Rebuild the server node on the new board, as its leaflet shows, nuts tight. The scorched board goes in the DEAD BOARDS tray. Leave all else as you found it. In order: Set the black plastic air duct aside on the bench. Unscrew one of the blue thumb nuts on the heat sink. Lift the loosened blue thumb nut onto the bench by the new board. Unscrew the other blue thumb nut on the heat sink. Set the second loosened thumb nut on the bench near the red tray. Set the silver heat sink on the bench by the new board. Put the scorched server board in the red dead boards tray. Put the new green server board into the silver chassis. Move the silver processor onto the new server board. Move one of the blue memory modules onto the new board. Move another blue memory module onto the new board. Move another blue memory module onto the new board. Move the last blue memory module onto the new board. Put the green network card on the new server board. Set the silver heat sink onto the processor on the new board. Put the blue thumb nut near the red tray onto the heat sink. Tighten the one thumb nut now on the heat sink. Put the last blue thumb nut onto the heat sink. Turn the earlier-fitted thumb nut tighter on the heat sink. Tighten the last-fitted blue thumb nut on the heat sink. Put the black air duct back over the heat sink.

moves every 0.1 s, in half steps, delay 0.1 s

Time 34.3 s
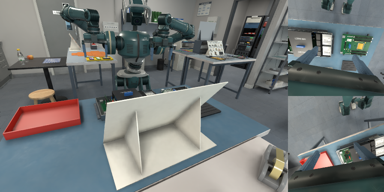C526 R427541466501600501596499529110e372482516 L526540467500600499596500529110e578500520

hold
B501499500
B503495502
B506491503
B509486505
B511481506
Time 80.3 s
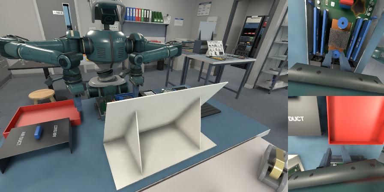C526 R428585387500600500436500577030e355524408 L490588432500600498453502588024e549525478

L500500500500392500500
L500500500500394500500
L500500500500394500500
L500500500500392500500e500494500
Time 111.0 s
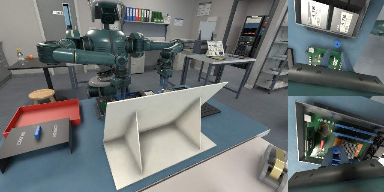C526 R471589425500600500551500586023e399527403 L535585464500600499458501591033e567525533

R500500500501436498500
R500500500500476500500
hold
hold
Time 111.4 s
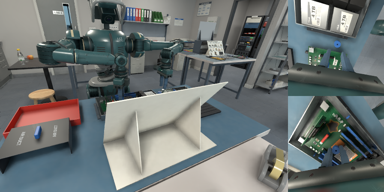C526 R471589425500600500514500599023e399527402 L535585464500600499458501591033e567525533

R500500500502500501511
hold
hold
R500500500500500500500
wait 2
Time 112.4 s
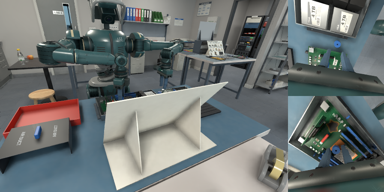C526 R471589425500600501515499599034e399527402 L535585464500600499458501591033e567525533

R500500500500580500500
R500500500500600500500
R500498500500602500500
R500500500500600500500
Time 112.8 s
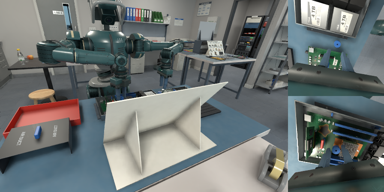C526 R471589425500600500567500574034e399526403 L535585464500600499458501591033e567525533

R500500500500602500500
R500500500502602501500
R500500500502602501500
R500500500500602500500e500492500
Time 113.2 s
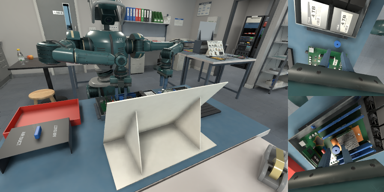C526 R471589425500600501600500508034e399526402 L535585464500600499458501591033e567525533

R500500500500602500500 Le501508498
R500500500500602500500
R500502500499602502500
R500500500499600502500
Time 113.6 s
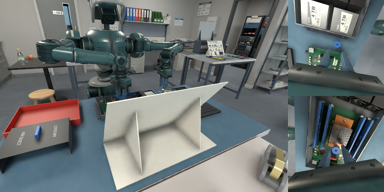C526 R471589424500600501577500437034e398525402 L535585464500600499458501591033e567526533

R500500500500602500500
R500500500500602500500
R500500500500602500500
R500500500500602500500e502494501
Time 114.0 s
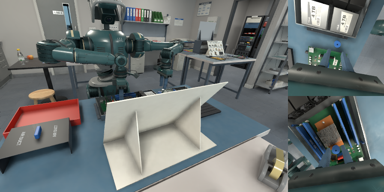C526 R471589425500600501513501401034e399525402 L535585464500600499458501591033e567526533

R500500500500602500500
R500500500500602500500
R500500500500594500500
R500500500502560501500
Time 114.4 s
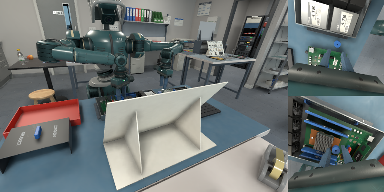C526 R471589425500600501441501419034e399525403 L535585464500600499458501591033e567527533

R500500500502522501500
hold
hold
R500500500500500500485
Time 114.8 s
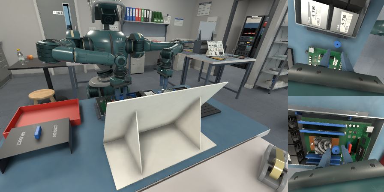C526 R471589424500600501428501431034e399525403 L535585464500600499458501591033e567527533

hold
hold
hold
R500500500500492500500
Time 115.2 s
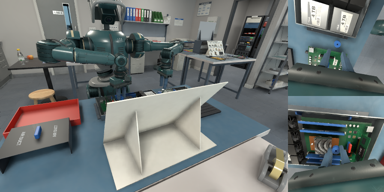C526 R471589425500600501428501431024e399525403 L535585464500600499458501591033e567527533

R500500500498456499494
R500500500498416499500
R498500499500396500500
R498500499500394500500
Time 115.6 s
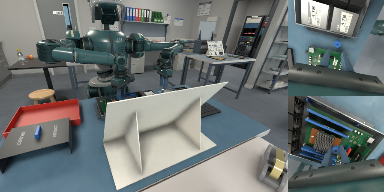C526 R471589425500600501462501407024e399525402 L535585464500600499458501591033e567527533

R498500499498394499500e502492501
R500500500498394499500
R500500500500394500500
R498500499500392500500
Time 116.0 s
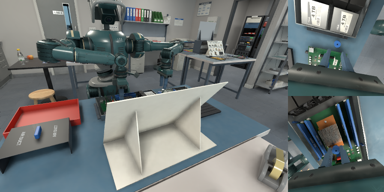C526 R471589425500600501539501408023e399525403 L535585464500600499458501591033e567527533

R498500499500392500500
R498500499500394500500
R498500499501394498500
R501500498501394498500
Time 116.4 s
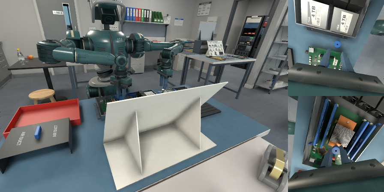C526 R471589425500600501593501463023e399526403 L535585464500600499458501591033e567527533

R501500498501392498500
R501500498499394497500
R501500498499394497500
R501500498500394500500
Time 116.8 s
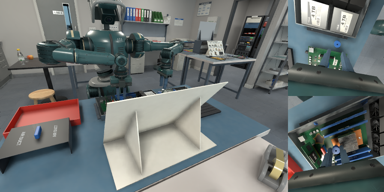C526 R471589425500600501591500541023e399526403 L535585464500600499458501591033e567527533

R500500500500394500500e500494500
R500500500501394498500
R500500500501394498500
R500500500500400500500
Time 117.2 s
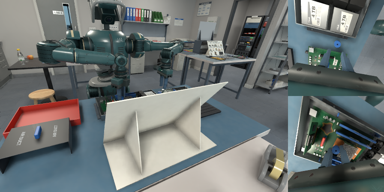C526 R471589425500600501535499594023e399526402 L535585464500600499458501591033e567526533

R500498500500436500500
R500496500
hold
R500498500
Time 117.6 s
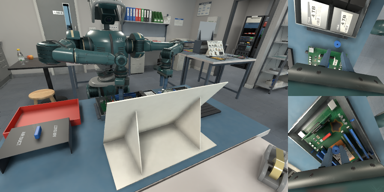C526 R471589424500600501498499600023e399526402 L535585464500600499458501591033e567526533

hold
hold
R500486500
R500470500
R498452499500502500500
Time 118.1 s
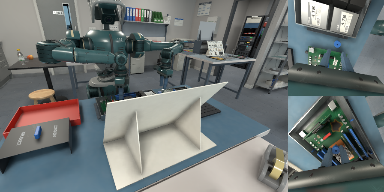C526 R471586424500600501498499600023e399526402 L535585464500600499458501591033e567526533

R494442499500506500500
R483448498500518500500
R474462499500528500500
R464476496500534500500
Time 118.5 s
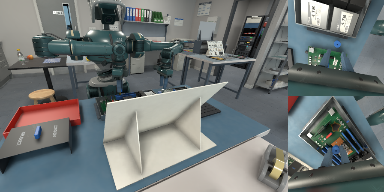C526 R468576424500600501507499600023e396520403 L535585464500600499458501591033e567526533

R461484494500536500500
R458492495502538501500
R457496497502538501500e455488501
R455500496500540500500
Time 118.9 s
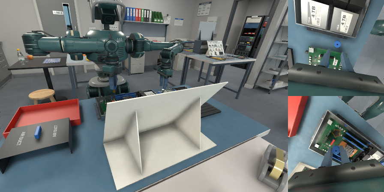C526 R460573423500600501534499594023e388518402 L535585464500600499458501591033e567526533

R456502494500538500500
R456506494501538503500
R456506494501538503500
R457506497500538500500
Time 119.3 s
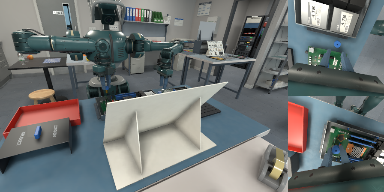C526 R450574422500600501560499580023e378517403 L535585464500600499458501591033e567527533

R457506497500538500500
R456506494500538500500
R456508494499538502500
R458510495499538502500
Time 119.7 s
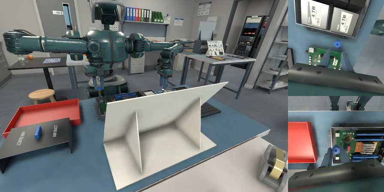C526 R441575421501600501580499560023e368518404 L535585464500600499458501591033e567527533

R458512495502538501500
R458516495502538501500
R460520496500538500500e459506516
R464524496499540502500e464504514
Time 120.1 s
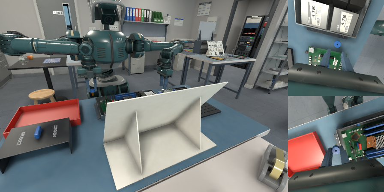C526 R432578420500600501594499534023e358520407 L535585464500600499458501591033e567527533

R468530498499538502500
R472542498500534500500
R479550498500530500500
R487552498500520500500
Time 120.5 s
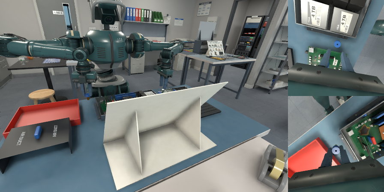C526 R425585420500600501600500507023e351523410 L535585464500600499458501591033e567527533

R496548500
R500536500
R500522500
R500514500
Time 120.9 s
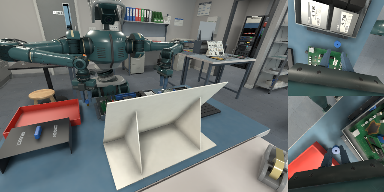C526 R424594420500600501600500502023e350527410 L535585464500600499458501591033e567527533

R500512500
hold
hold
R500500500
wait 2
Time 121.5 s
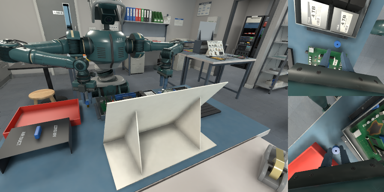C526 R424596420500600501600500502023e350528410 L535585464500600499458501591033e567527533

hold
R500500500500500500510 L500500500500500500530
hold
hold
hold
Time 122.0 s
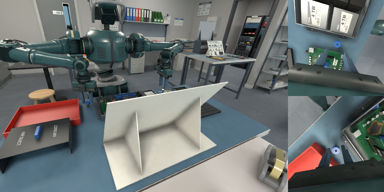C526 R424596420500600501600500502033e350528410 L535585464500600499458501591052e567527533

hold
hold
hold
R500490500
R500478500
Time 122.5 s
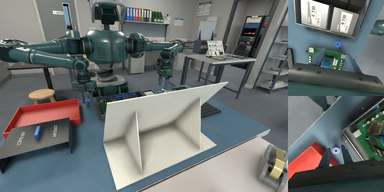C526 R424596420500600501600500502033e350528410 L535585464500600499458501591063e567527533

R500472500500508500500
R500472500500518500500
R501478498500526500500
R500488500500534500500
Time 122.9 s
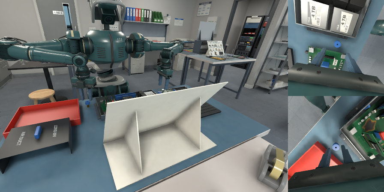C526 R424590420500600501600500493033e349526411 L535585464500600499458501591063e567527533

R500492500500538500500
R500492500500538500500
R500494500500538500500
R500494500502538501500
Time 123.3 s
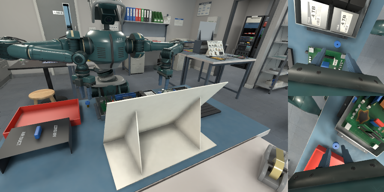C526 R424588419501600501594500465033e349526411 L535585464500600499458501591063e567527533

R500494500502538501500
R500492500500538500500e497490501
R500492500500540500500
R502492501500538500500
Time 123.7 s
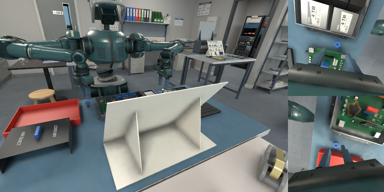C526 R424587419501600501580500440033e349525411 L535585464500600499458501591063e567527533

R500494500500538500500
R500494500500538500500
R500492500500538500500
R500492500500538500500
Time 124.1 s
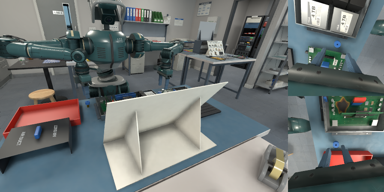C526 R424585420501600501559501419033e349524411 L535585464500600499458501591063e567527533

R500494500500538500500 L492500494
R500494500500540500500 L480498486
R500494500500538500500 L462496473
R500492500500538500500 L445494462
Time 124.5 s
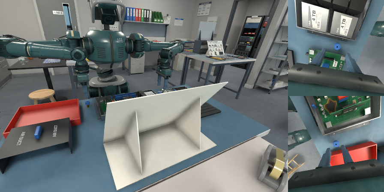C526 R424584420501600501533501406033e348524411 L532584462500600499458501591063e567527531

R500492500500538500500e502488501 L429492450
R500492500500540500500 L415492441501500498500
R500494500502540501500 L411492437e475484383
R499494497502538501500 L411492437
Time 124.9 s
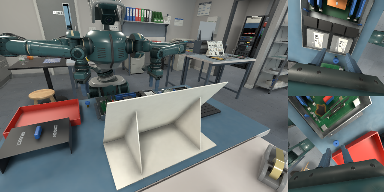C526 R424582420501600501504501400033e348522411 L515583451501600499458501591063e565526511

R498492499500538500500 L411490437
R500492500500538500500 L411490437
R500494500500538500500 L412494439
R498494499500538500500 L413500440
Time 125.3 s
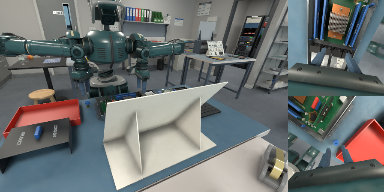C526 R424580419501600501475501403033e348522412 L496581438501600499458501591063e556523488

R498494499500538500500 L427512449
R496496498500538500500 L446522460
R496500498499538502500 L468528475
R496504498499538502500e497492501 L486528491
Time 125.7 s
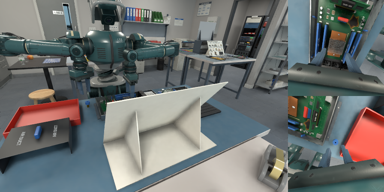C526 R423580419501600501449501414033e348522412 L481584428500600499458501591063e543525472

R496504498502538501500 L496520498
R496504498500538500500
R495506497500538500500
R495506497500538500500
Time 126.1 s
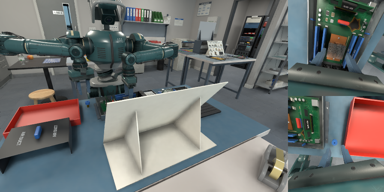C526 R422581419500600501426501433033e347521412 L480587427500600499458501591063e542527470

R496506498500534500500
R496506500500528500500
R496508500500522500500
R496508498500514500500
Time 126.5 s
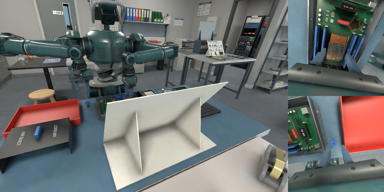C526 R421582418501600501412501452033e346522413 L480587427500600499458501591063e542527471

R498506499
R500502500500502500500
R500500500
hold
hold
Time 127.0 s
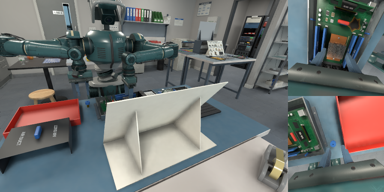C526 R421583418501600501410501456033e346523413 L480587427500600499458501591063e542527471

L500504500
L500508500
L500514500
L500518500
L500520500
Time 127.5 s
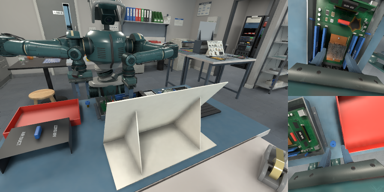C526 R421583418501600501410501456033e345523413 L480589427500600499458501591063e542527470

L500518500
L498512499
L500508500
L500506500
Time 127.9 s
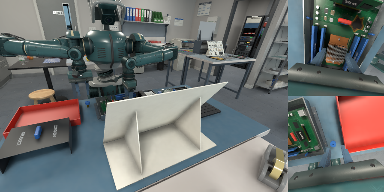C526 R421583418501600501410501456033e345523413 L480592427500600499458501591063e542529470

hold
L500500500
hold
R500500500500500500484 L500498500500500500487
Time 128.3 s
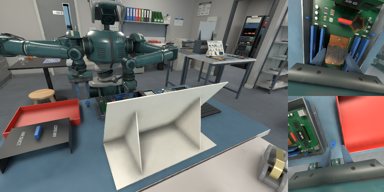C526 R421583418501600501410501456033e345523413 L480593427500600499458501591063e542530470

hold
L500500500
hold
L500500500500500500492
L500488500
